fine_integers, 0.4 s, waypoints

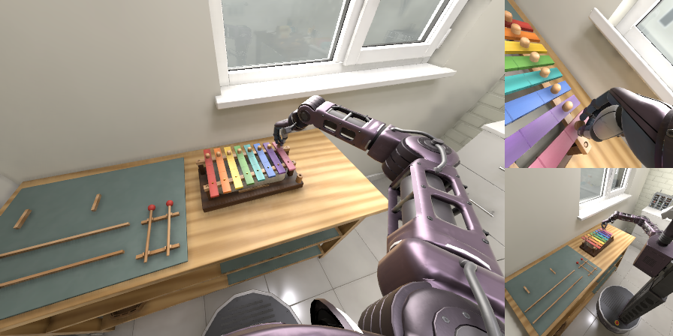R 613 -242 137, 1 0 -100, 95 31 1, 5, tips 12 27 106, 20 47 106, 5 43 102, -8 34 55, -18 33 50. Base. Head -13 47. Camera 127 -20 551, 66 -15 -73, -22 -97 0
61338,-24205,13662,18379,25386,157,510,1200,2741,10572,2049,4723,10576,514,4299,10230,-833,3381,5547,-1803,3281,4992,0,0,0,-2258,8242

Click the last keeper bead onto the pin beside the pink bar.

61283,-24189,13890,18407,25461,42,2927,1261,2172,10418,1964,5732,10487,536,6603,10745,-834,3382,5559,-1810,3286,4978,-2,-6,1,-2246,8242
